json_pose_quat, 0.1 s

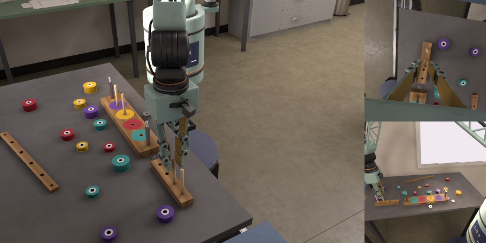R 782 -395 917, 0 0 -100, 2 -100 0, 26. Base. Camera 1492 -731 1574, -74 38 -56, 46 89 -1
{"arm": {"position": [0.782, -0.395, 0.917], "rotation": [0.001, 1.000, 0.010, 0.000], "gripper": 0.026}, "base": [0.000, 0.000, 0.000]}

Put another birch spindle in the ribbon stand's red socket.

{"arm": {"gripper": 0.000}}
